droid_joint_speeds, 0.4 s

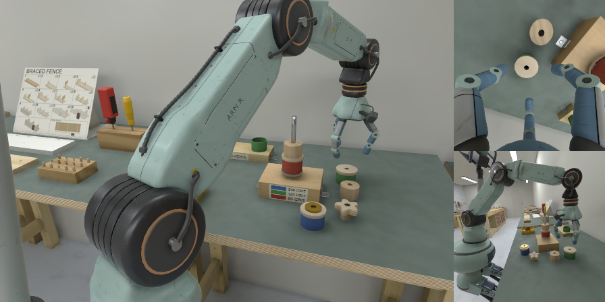R joints 25 37 63 5 71 -116, 546 -250 108, -1 1 -100, 0 100 1, 82, tips 0 -49 147, 43 24 147, -42 24 147. Torso joints 167. Base. Camera -312 -226 458, 86 33 -40, 34 -94 -5

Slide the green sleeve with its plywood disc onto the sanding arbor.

[0.00, 0.13, 0.04, 0.01, -0.17, -0.01, 0.42, 0.000, 0.000, 0.000, 0.000, 0.000, 0.000, 0.000, 0.000, 0.000, 0.000, 0.000, 0.000, 0.000]
